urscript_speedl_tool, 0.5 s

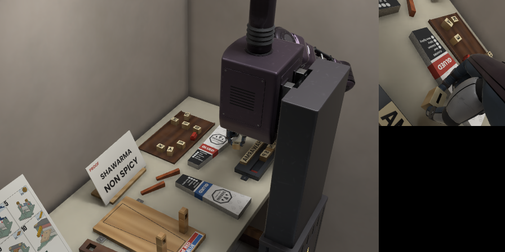R 166 1076 1368, 9 99 -4, -94 10 31, 13, tips 13 21 104, 12 56 105, 5 37 53, -8 35 48, -18 34 44. Base. Camera 1151, 0 59 81, 100 1 0

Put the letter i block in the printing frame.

speedl(in_tool([0.009, -0.165, 0.038, 0.05, 0.05, 0.41]), a=5)
rq_move(254)
set_thumb([0.000, 0.000, 0.000])
set_index([0.000, 0.000, 0.000])
set_middle([0.000, 0.000, 0.000])
set_ring([0.000, 0.000, 0.000])
set_little([0.000, 0.000, 0.000])
set_base([0.000, 0.000, 0.000])
